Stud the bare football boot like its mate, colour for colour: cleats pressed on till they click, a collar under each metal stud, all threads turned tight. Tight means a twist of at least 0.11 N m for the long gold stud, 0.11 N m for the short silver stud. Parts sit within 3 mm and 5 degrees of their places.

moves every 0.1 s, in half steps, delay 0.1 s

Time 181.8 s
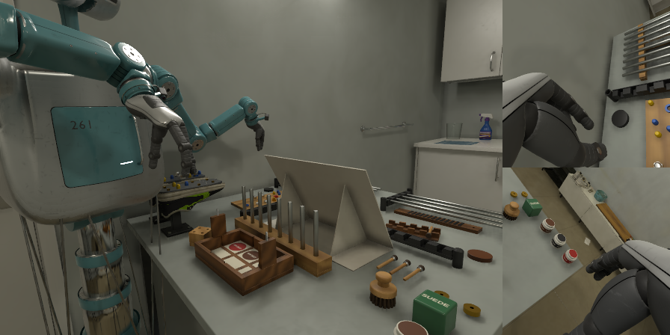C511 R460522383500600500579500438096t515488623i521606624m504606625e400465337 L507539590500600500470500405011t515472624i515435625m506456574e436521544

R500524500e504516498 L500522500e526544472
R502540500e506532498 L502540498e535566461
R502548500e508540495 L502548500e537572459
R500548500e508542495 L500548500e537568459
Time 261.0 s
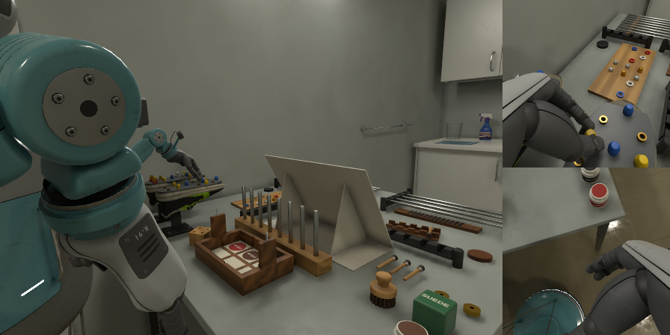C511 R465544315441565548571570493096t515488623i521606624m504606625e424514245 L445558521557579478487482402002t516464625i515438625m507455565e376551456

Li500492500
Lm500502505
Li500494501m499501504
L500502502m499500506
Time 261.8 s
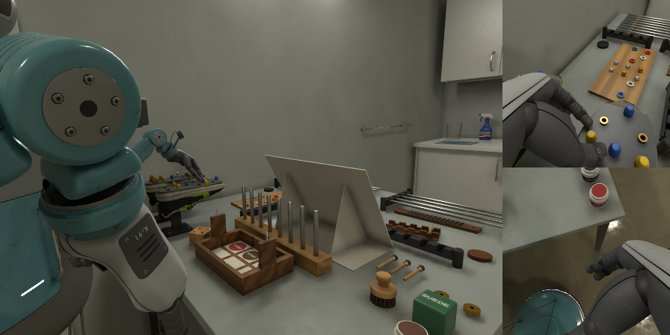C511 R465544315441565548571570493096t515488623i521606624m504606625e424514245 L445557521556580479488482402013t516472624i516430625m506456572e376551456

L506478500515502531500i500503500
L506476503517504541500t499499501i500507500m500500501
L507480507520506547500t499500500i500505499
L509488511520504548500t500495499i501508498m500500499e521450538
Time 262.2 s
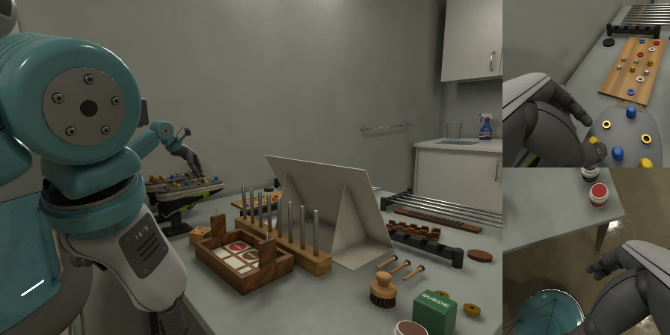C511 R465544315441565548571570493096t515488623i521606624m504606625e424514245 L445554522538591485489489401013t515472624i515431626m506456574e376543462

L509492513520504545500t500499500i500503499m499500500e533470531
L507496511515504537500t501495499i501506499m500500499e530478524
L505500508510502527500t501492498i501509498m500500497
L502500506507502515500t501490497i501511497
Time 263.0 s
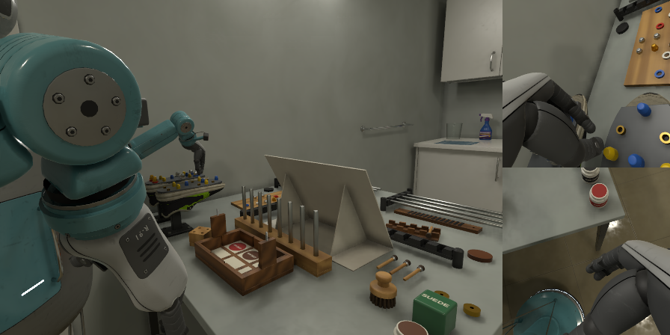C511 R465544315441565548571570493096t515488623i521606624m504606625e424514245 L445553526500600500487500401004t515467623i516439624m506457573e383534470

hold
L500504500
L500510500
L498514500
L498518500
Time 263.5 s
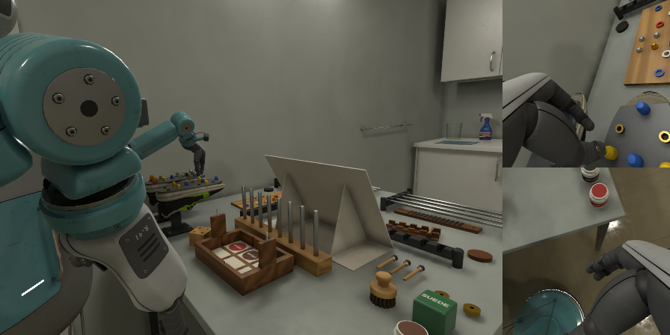C511 R465544315441565548571570493096t515488623i521606624m504606625e424514245 L445554526500600500487500401008t515470624i515437625m506456574e382534469

L496524500
L494530502
L494532504t500502501
L494536504
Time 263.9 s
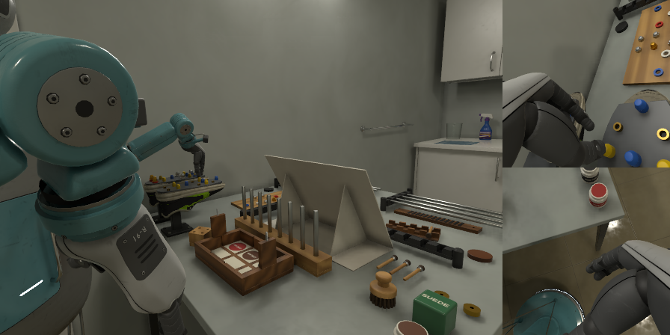C511 R465544315441565548572570493096t515488623i521606624m504606625e424514245 L445554525501600500487500401007t516468623i515437625m506456574e382535469

Lt499503502
Lt499504502
L497536506t498505502
hold
Lt498506502
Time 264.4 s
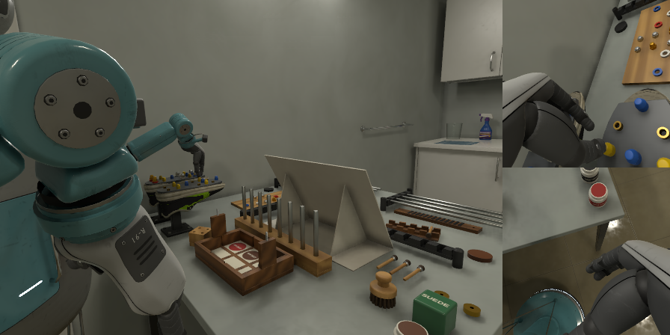C511 R465544314441565548572570493096t515488623i521606624m504606625e424514245 L445554525501600500487500401006t516468624i515437625m506456574e382535469

L499528506t497506502
L500514504t497507502
L502502504t497507502
L502492502
L500480498
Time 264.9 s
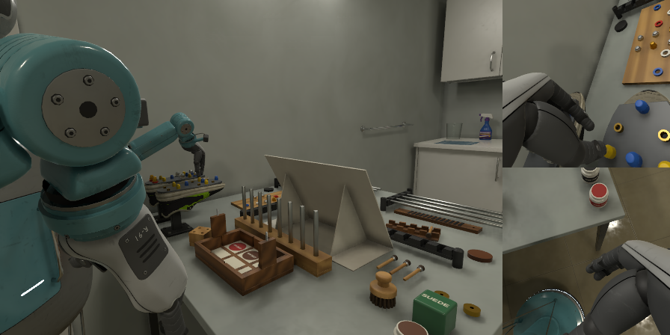C511 R465544315441565548571570493096t515488623i521606624m504606625e424514245 L445554526500600499487499401008t515470625i515437625m506456574e383534469

L500468498t501499500
L500462500t502496499
L500456500
L502454500
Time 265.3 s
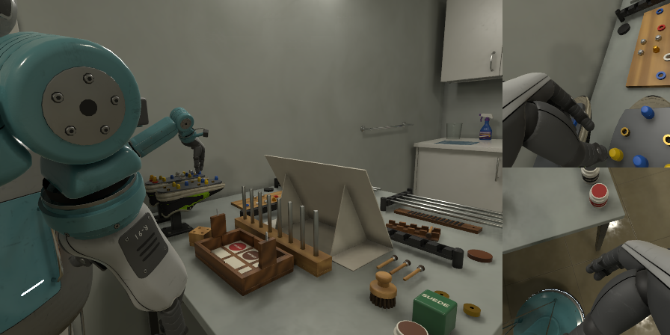C511 R465544315441565548571570493096t515488623i521606624m504606625e424514245 L445549526500600500487500401011t514473625i515437625m506456574e384532471

L500460500e507474511
L500472500
hold
hold
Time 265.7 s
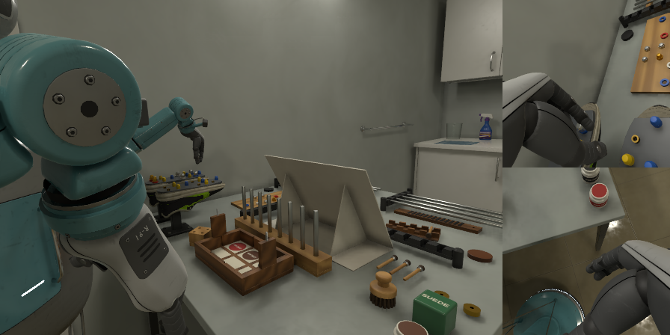C511 R465544315441565548571570493096t515488623i521606624m504606625e424514245 L445540526500600500487500401009t515471625i515437625m506456574e385528473

hold
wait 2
Lt500504501i499493502
Lt499517502i499483503
Lt500531500i499471501
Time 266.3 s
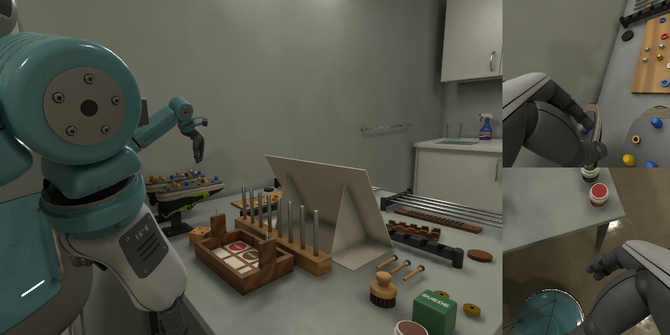C511 R465544315441565548571570493096t515488623i521606624m504606625e424514245 L445540526500600500487500401013t515473625i515433626m506456574e385528473

Lt500534498i499472499
Lt501524497i501479497
Lt500514497i501486497
hold
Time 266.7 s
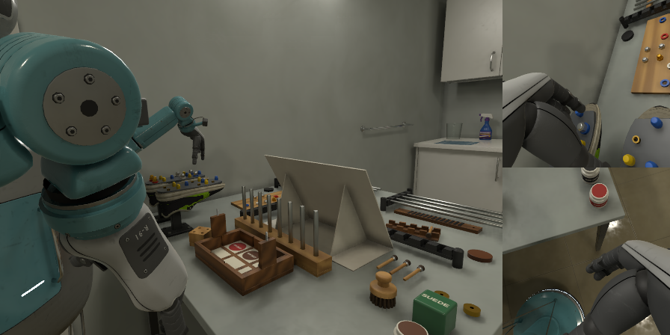C511 R465544315441565548571570493096t515488623i521606624m504606625e424514245 L445540526500600500487500401065t515508624i515400625m506456574e385528473

hold
L520500502t500498501i500503501
L542498502502498500500t500491501i500509501e541504511
L568494500504496500500t500488501i500512501e563504515
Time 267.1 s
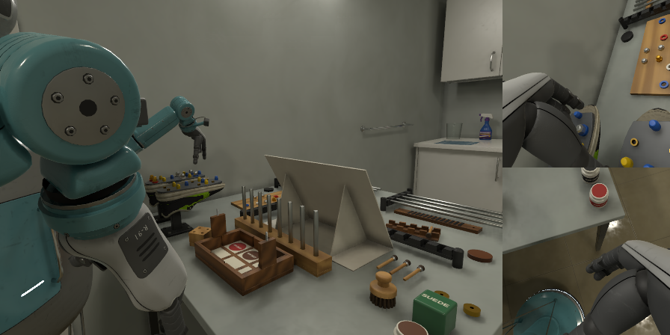C511 R465544315441565548572570493096t515488623i521606624m504606625e424514245 L448540526500600500487500401069t515511623i515398625m506456574e386528473

L582492495506494500500t500487501i500509500
L593498488i500505498
L595510486502500500500i500507490
L591516486498508500500t500499497i500511483
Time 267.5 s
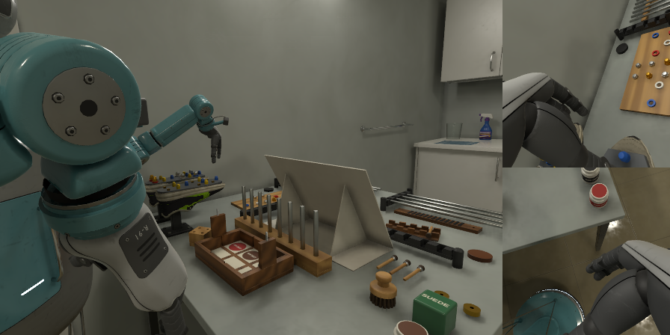C511 R465544315441565548571570493096t515488623i521606624m504606625e424514245 L465539525500600503490503401047t515496626i515411625m506456574e400526476

L581516487496514500500t500496493i501510484
L565514489496512498500t500491486i501509491
L549512492498508498500t500490484i501508497
L528506496t501489488i501504500
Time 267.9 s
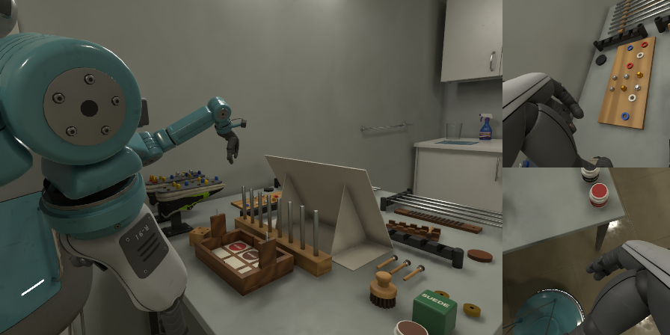C511 R465544315441565548571570493096t515488623i521606624m504606625e424514245 L481543522500600500483500401032t516488615i516425608m506456574e411523477

Lt501490494i500503500
Lt500495500i501507498m500500499
Lt500500499i500501500m500500501
Lt501499499m500500501
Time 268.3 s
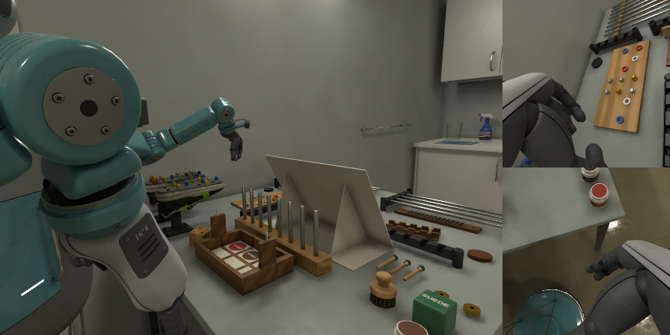C511 R465544315441565548571570493096t515488623i521606624m504606625e424514245 L483543522500600500482500402019t516479607i517432607m506456574e414523478

Lt501498499m500500501 B499502499
Lt500498499i500503499m500500499 B495508496
Lt500489497i502512495m500500497 B490517492
Lt500499500i500499500m500500499 B485527488
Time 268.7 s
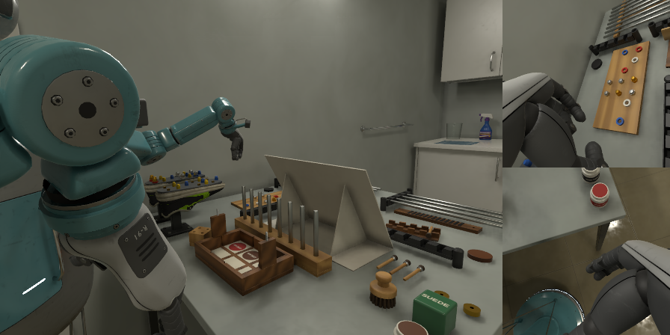C511 R465544317442565548571570492096t515488623i521606624m504606625e423514247 L484543523500600501481501402017t517477606i517432607m506457574e414523479

Lm500500501 B480535484
B477541481
B474547478
B471552476
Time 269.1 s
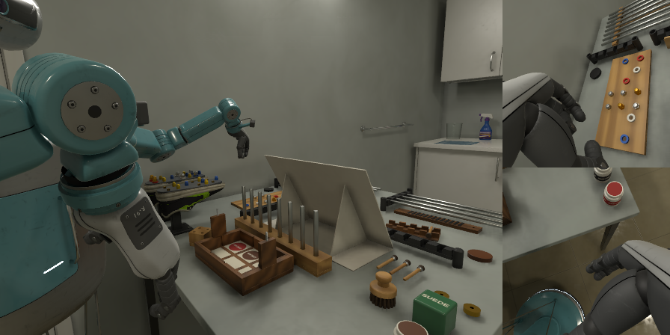C511 R460544330444565551571570488096t515488623i521606624m504606625e416514261 L490543535500600500476500403017t517476606i517430607m506457574e417523493

B469556475
B468558474
B467559473
B468558473
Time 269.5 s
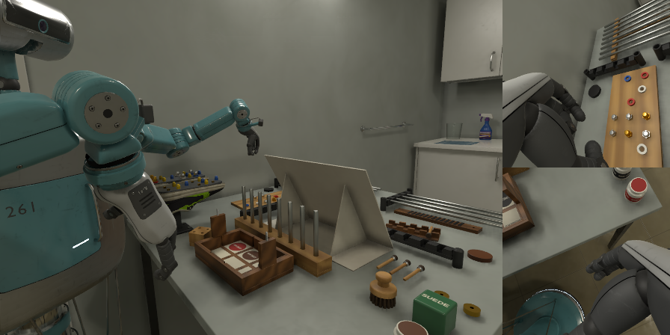C511 R455544352448565555570570483096t515488623i521606624m504606625e405514285 L501543554500600500469500405018t517476606i517430607m506457574e425523516

B469556474
B471552476
B474547478
B477541481
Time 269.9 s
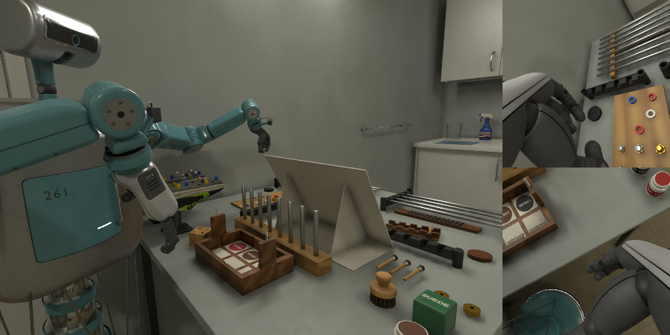C511 R451544373453565559568570477096t515488623i521606624m504606625e396514310 L513543571500600500461500408018t517476606i517430607m506457574e434523540

B481534484
B485526488
B490518492
B495509496
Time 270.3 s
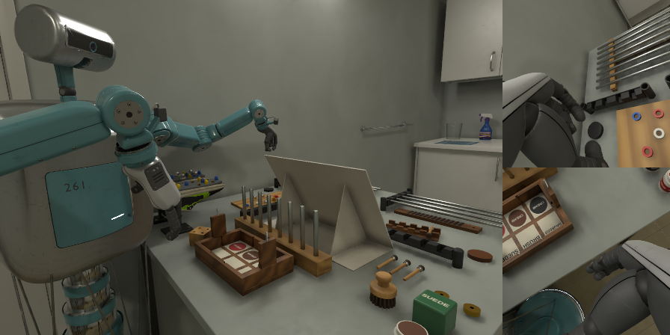C511 R450544385456566561567570474096t515488623i521606624m504606625e392514327 L520543580500600500457500410018t517476606i517430607m506457574e441523554

hold
hold
hold
hold
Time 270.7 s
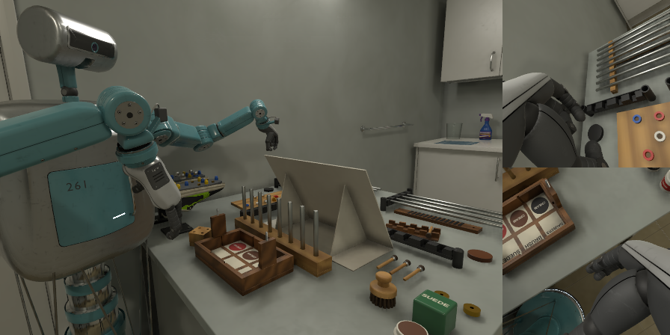C511 R450544385456565561567570474096t515488623i521606624m504606625e391514329 L521543580500600500457500410018t517476606i517430607m506457574e442523556

hold
Le498494502
Le491482507
Le489474509
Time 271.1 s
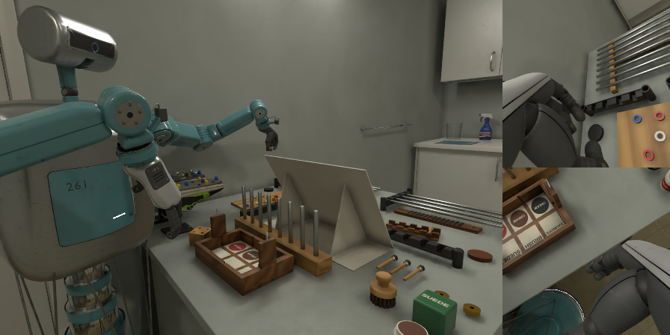C511 R450544386456565561567570474096t515488623i521606624m504606625e391514329 L521543580500600500457500410018t517476606i517430607m506457574e442522556

Le491470509
Le491468509
Le491468509
hold
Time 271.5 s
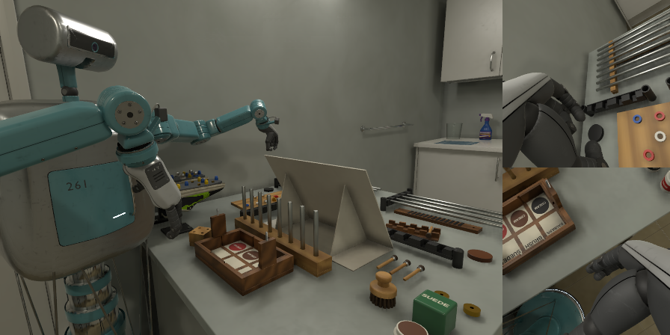C511 R450544386456565561567570474096t515488623i521606624m504606625e391514329 L521543580500600500457500410018t517476606i517430607m506457574e440516558

hold
hold
hold
L510514505
L523530508498498496500e513514493
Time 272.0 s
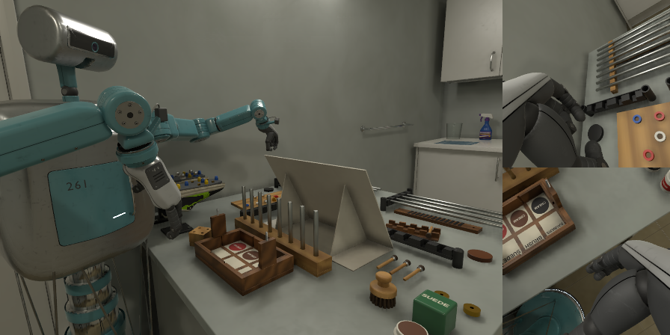C511 R450544386456565561567570474096t515488623i521606624m504606625e391514329 L521543580500600500457500410018t517476606i517430607m506457574e439514558

L531552511495494492500e517528491
L533568513495490486500e515542489
L533582513495488482500e511550487
L535588513492488481500e511554483
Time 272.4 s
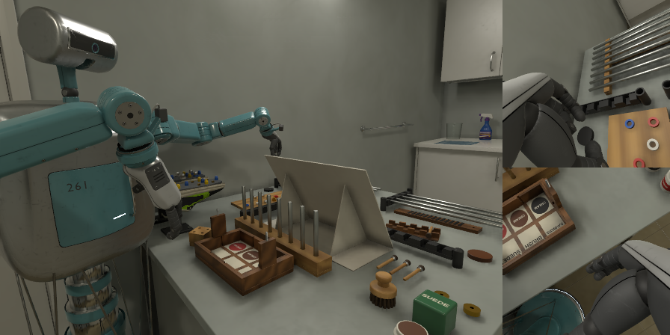C511 R450544386456565561567570474096t515488623i521606624m504606625e391514329 L527553583505600498461500408018t517476606i517430607m506457574e442519557

L535592513492486479500e511538487
L537592511492486479500e511528487
L533592513494486478500e515524487
L533588513494486478500e521522484
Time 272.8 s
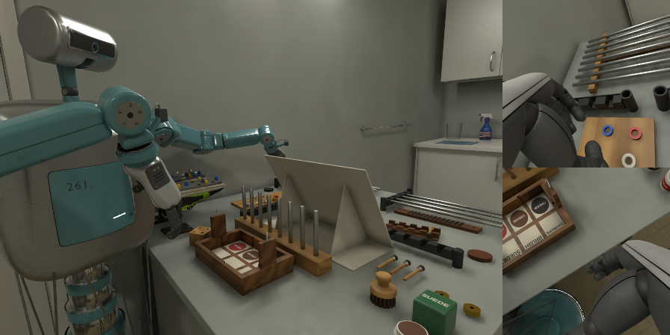C511 R450544386456565561567570474096t515488623i521606624m504606625e391514329 L535572585520598493470500405018t517476606i517430607m506457574e445528554

L531582513494488480500
L531572511497490484500
L529556510499494490500
L523538508
